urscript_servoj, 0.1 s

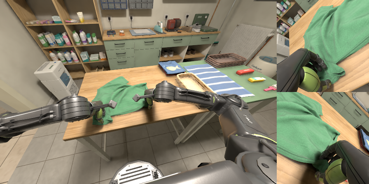R joints 61 46 -65 133 41 -97 73, 419 -144 32, 0 0 -100, 100 1 0, 29, tips 14 24 124, 21 68 125, 4 69 125, -12 67 122, -27 69 110. L joints 75 43 -77 136 52 -99 86, 379 116 38, -9 0 -100, -100 -1 9, 29, tips 15 -24 125, 21 -69 126, 4 -68 125, -13 -68 122, -27 -69 109. Torso joints 299. Base. Head -12 45. Camera 101 -17 470, 69 -15 -71, -21 -98 0
servoj([1.0693, 0.8063, -1.1265, 2.3201, 0.7211, -1.6915, 1.2706]) # right
rq_move(178) # right
set_thumb([0.014, 0.024, 0.124]) # right
set_index([0.021, 0.068, 0.125]) # right
set_middle([0.004, 0.069, 0.125]) # right
set_ring([-0.012, 0.067, 0.122]) # right
set_little([-0.027, 0.069, 0.110]) # right
servoj([1.3035, 0.7456, -1.3451, 2.3720, 0.9018, -1.7298, 1.5088]) # left
rq_move(177) # left
set_thumb([0.015, -0.024, 0.125]) # left
set_index([0.021, -0.069, 0.126]) # left
set_middle([0.004, -0.068, 0.125]) # left
set_ring([-0.013, -0.068, 0.122]) # left
set_little([-0.027, -0.069, 0.109]) # left
set_torso([0.299])
set_base([0.000, 0.000, 0.0000])
set_head([-0.2085, 0.7854])

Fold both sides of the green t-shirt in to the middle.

servoj([1.0717, 0.8058, -1.1242, 2.3172, 0.7250, -1.6915, 1.2680]) # right
rq_move(149) # right
set_thumb([0.014, 0.018, 0.124]) # right
set_index([0.021, 0.075, 0.125]) # right
set_middle([0.004, 0.076, 0.125]) # right
set_ring([-0.012, 0.075, 0.122]) # right
set_little([-0.027, 0.078, 0.109]) # right
servoj([1.3059, 0.7408, -1.3433, 2.3688, 0.9047, -1.7323, 1.5091]) # left
rq_move(148) # left
set_thumb([0.015, -0.018, 0.125]) # left
set_index([0.021, -0.076, 0.126]) # left
set_middle([0.004, -0.075, 0.125]) # left
set_ring([-0.013, -0.076, 0.122]) # left
set_little([-0.027, -0.077, 0.109]) # left
set_base([0.000, 0.000, 0.0003])
